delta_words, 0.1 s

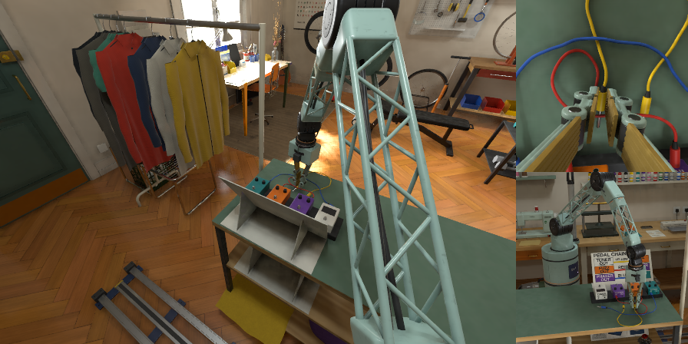R 208 742 839, 0 100 0, 71 0 -71, 11. Base. Camera 777, 0 62 78, 100 0 0

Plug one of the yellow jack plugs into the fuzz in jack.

R left 1 up 32 near 1 tipaway 0 close 6 B500500500
